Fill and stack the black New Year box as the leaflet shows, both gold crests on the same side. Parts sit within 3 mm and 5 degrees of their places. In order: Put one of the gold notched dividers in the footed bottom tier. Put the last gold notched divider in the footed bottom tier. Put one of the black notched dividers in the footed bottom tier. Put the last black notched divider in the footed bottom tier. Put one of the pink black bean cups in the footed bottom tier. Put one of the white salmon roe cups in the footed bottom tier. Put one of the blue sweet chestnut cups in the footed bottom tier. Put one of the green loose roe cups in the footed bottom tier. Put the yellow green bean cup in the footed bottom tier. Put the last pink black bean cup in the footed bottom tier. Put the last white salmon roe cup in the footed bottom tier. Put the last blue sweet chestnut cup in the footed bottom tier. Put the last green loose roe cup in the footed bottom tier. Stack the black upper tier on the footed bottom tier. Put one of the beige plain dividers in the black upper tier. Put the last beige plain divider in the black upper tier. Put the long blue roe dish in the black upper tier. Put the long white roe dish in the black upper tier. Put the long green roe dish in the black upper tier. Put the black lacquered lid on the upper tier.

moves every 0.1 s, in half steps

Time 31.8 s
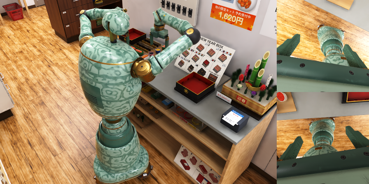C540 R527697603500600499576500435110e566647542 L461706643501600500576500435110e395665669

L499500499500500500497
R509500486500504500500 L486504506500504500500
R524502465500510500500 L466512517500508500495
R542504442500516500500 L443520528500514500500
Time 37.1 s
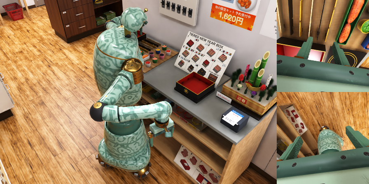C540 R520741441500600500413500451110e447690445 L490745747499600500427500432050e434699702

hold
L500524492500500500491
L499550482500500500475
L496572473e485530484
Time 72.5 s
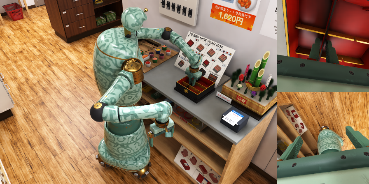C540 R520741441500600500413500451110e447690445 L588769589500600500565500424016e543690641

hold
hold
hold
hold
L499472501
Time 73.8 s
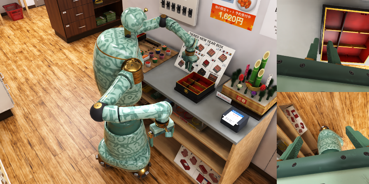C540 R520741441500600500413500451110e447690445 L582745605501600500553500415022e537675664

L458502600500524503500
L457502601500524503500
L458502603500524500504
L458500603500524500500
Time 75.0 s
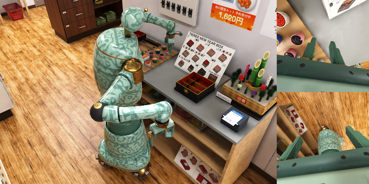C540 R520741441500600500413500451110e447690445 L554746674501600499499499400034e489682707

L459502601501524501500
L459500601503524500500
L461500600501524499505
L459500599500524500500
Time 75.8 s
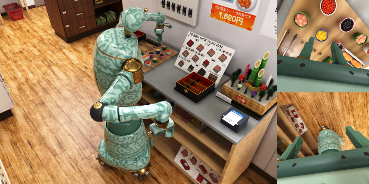C540 R520741441500600500413500451110e447690445 L536746718500600499463500407043e464685710

L461500600501524501500
L461500600500524500500
L461500600501526499504
L461500600503524500500
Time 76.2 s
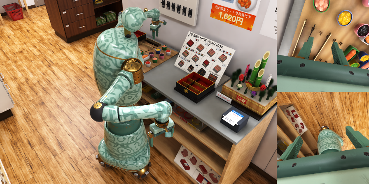C540 R520741441500600500413500451110e447690445 L528746737500600499448499414047e461685710

L461500600503524500500
L464500600501524499500
L465500596501522499503
L471500579503520500500e551496501
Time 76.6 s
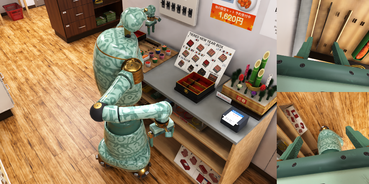C540 R520741441500600500413500451110e447690445 L519746759500600499434499425050e468685710

L480500559503514500500
L491496534504508499500
hold
L501498501
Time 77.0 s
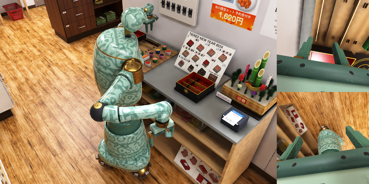C540 R520741441500600500413500451110e447690445 L515746769501600500427500432050e475685710

hold
L503504497501498501491
L506522486
L510542473500500500484
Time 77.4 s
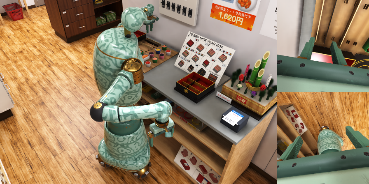C540 R520741441500600500413500451110e447690445 L516748768500600500428500431041e473685710

L515564461
L517580455500500500496
L513580465
L507572479
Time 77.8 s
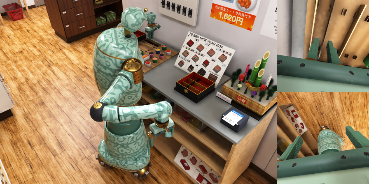C540 R520741441500600500413500451110e447690445 L519762761500600501427500431021e471689710

L503554492
L501534499
L500516500
hold
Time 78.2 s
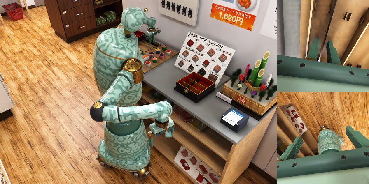C540 R520741441500600500413500451110e447690445 L520773759500600500427500431021e474691709

hold
L500498500500500500479
hold
hold
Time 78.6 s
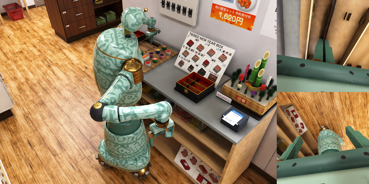C540 R520741441500600500413500451110e447690445 L520773759500600500427500431002e474691709

hold
hold
hold
L499472499
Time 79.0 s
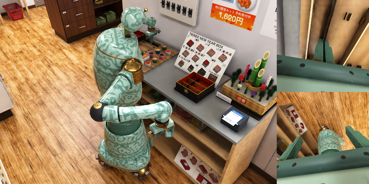C540 R520741441500600500413500451110e447690445 L520773759500600500427500431002e474691709

L503446492500502500500
L513436465500508500500
L523442438499516501500
L531462417497520500500
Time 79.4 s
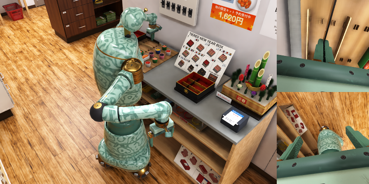C540 R520741441500600500413500451110e447690445 L523760750500600501422501437002e466687710

L538482404497524500500
L539492397499526501500
L541494396499526501500
L539494397497526500500
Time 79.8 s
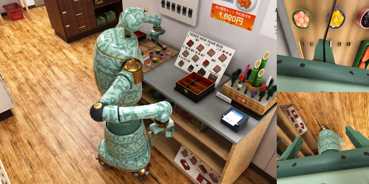C540 R520741441500600500413500451110e447690445 L532758729500600501412501453002e463686710

L538494399497526500500
L538494396499526501500
L539494394499526501500e535494502
L539492397497524500500
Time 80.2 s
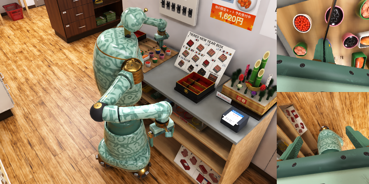C540 R520741441500600500413500451110e447690445 L541756706500600501404501471002e469686710

L541490399497524500500
L538494401499526501500
L538494401500526500500
L539494400500526500500
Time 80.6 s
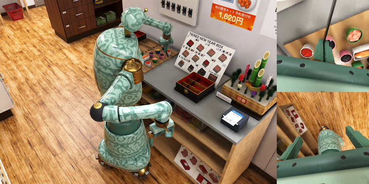C540 R520741441500600500413500451110e447690445 L549755685500600501401500489002e481685709

L539492400497524500500
L538492401497524500500
L538492401500524500500
L539492400500526500500e578492465
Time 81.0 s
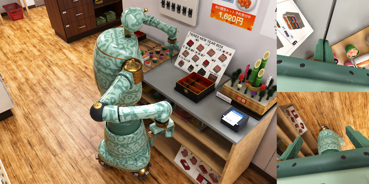C540 R520741441500600500413500451110e447690445 L558753663500600501400499508002e497685704

L539490403499526499500e580490458
L539492403499524499500
L539492403500524500500
L539490400500526500500
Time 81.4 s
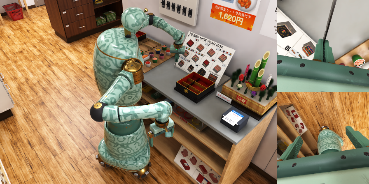C540 R520741441500600500413500451110e447690445 L567751641499600501404499527002e515684693

L538490401499526499500
L538492404499524499500
L536494408499522499500
L532494421499520499500
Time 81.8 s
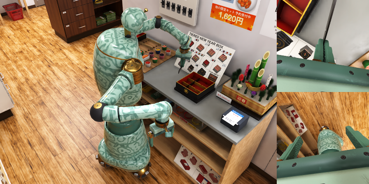C540 R520741441500600500413500451110e447690445 L574750623499600500409499542002e529684678

L522494442499514499500
L512496472499506499500
hold
hold
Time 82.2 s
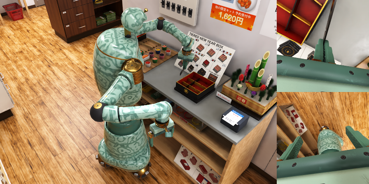C540 R520741441500600500413500451110e447690445 L577749615500600500412500548002e533684672

hold
B501499499
B504492495
B511480488
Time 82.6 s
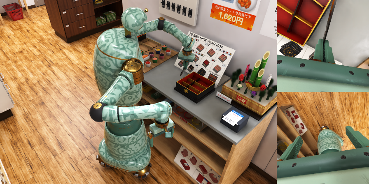C540 R520741439500600500412500452110e448690444 L579749612500600499413500549002e535685670

B517467481
B520460477
B519462478
B516468481
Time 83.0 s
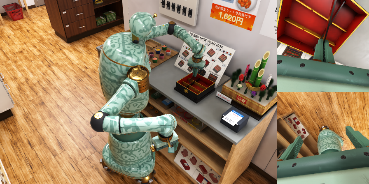C540 R522742419500600500409500458110e450690430 L593750588500600500416500554002e551684651

L496498504 B510480488
hold
hold
hold
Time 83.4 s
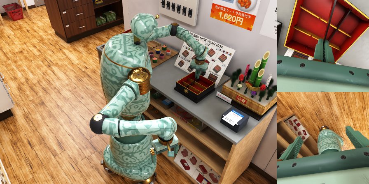C540 R522741416500600500409500459110e450690426 L595749584500600500417500555002e556684644

hold
hold
hold
hold
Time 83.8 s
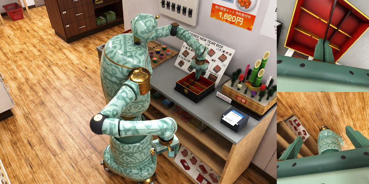C540 R522741416500600500409500459110e450690426 L595749584500600500417500555002e556684644

L507510482
L517522463
L517536466
L510540479500502497500
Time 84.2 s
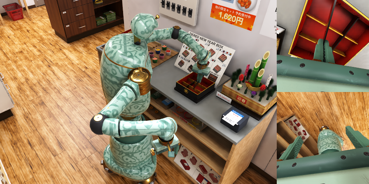C540 R522741415500600500409500459110e450690426 L598755578499600500417499556002e559688638

L503532492499512499500
L501518499499522499500
L500512500500528500500
L500510500500530500500
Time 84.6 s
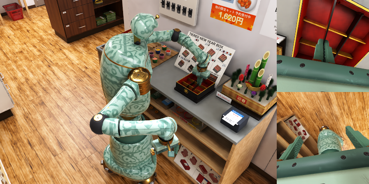C540 R522741416500600500409500459110e450690426 L598760577500600500427500569002e559692637

L500512500500524500500
L499516501499518499500
L499522499
L499528499500502500500
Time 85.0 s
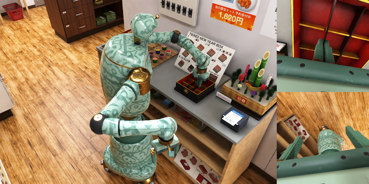C540 R522741416500600500409500459110e450690426 L598764577500600500435500576002e558695637

L499530499
L497530500
L497518500
hold
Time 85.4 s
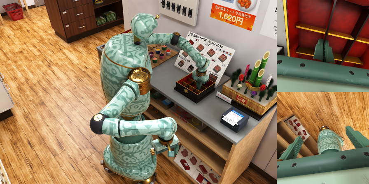C540 R522741416500600500409500459110e450690426 L598769577500600500435500576002e558699636

hold
L499502499500500500514
hold
hold
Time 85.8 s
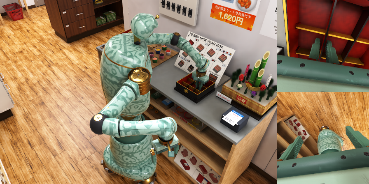C540 R522741416500600500409500459110e450690426 L598769577500600500435500576016e558699636

hold
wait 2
L499474501
L500446503
L499420504
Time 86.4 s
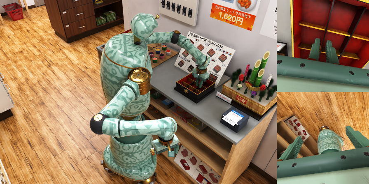C540 R522741416500600500409500459110e450690426 L598764577500600500435501576016e558696637

L494408508500498500504
L483418534501494501500
L468442562501488501504
L457472582500484500500
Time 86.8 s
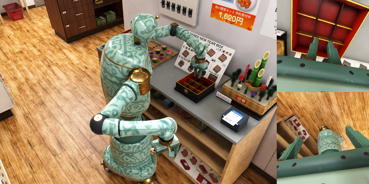C540 R522741415500600500409500459110e450690426 L593746586501600500431501572023e556685645

L451494593500484503505
L450504594500482503500
L450506594501482501504
L450506594501482501500
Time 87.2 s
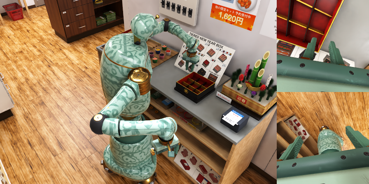C540 R522741416500600500409500459110e450690426 L583747606501600500422501563032e543684664

L451506596500482503505
L451506596500482503500
L450506594501482501504
L448506596501480501500
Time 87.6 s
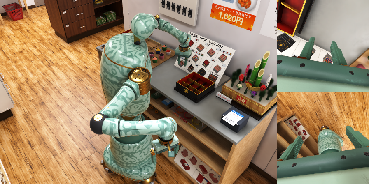C540 R522741416500600500409500459110e450690426 L572748627501600500414501552041e525685678

L451504593501482501505
L451504593500482500500
L450506594500482500504
L451506593500482503500
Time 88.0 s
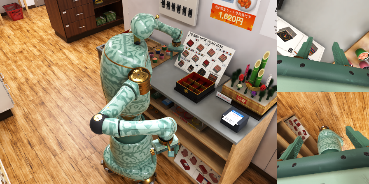C540 R522741416500600500409500459110e450690426 L562749648501600499408501539050e504686687

L452504594501482501504
L452504591501482501500
L451504593501482501505
L452506594500482500500
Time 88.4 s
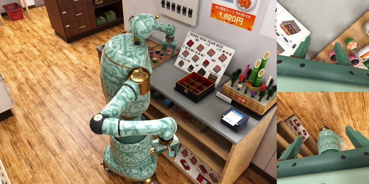C540 R522741416500600500409500459110e450690426 L551750668500600500404500527059e485685689

L454506593500482500504
L454504593501482501500e436504495
L457502587501484501500e446508494
L464504572500486500500
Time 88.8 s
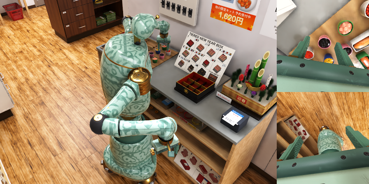C540 R522741416500600500409500459110e450690426 L542751687500600499401500514063e471686688

L473502552501490499500
L484502527
L496500510501498501503
hold
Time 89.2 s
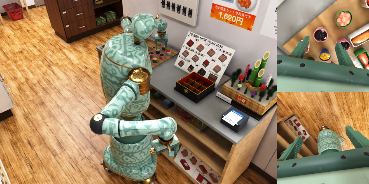C540 R522741416500600500409500459110e450690426 L539751693500600500401500511066e467686687

hold
hold
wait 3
L500498497
hold
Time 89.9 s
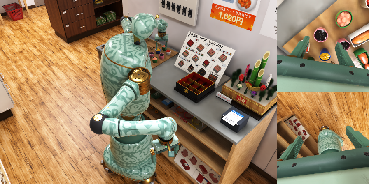C540 R522741416500600500409500459110e450690426 L539751692500600500401500511066e467686687

hold
L500500500
hold
L500504500500500500495
L504524501
L506546503
